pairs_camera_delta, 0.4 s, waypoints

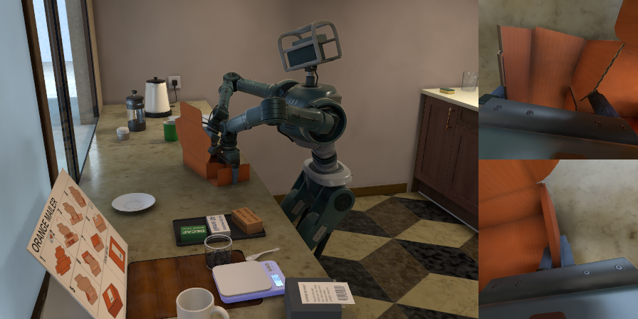R -184 -20 1992, -49 87 2, -51 -30 81, 9. L -49 66 1787, -4 92 40, -50 -37 79, 110. Base. Camera 692, 0 -94 -34

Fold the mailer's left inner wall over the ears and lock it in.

R: position x=-6 y=+16 z=+4 rotation rx=-1.4 ry=+0.0 rz=+1.4 grip=-2 | L: position x=-4 y=-34 z=-4 rotation rx=+11.9 ry=-2.4 rz=+5.9 grip=-1 | base forward=+0 left=+0 turn_left=+0.0
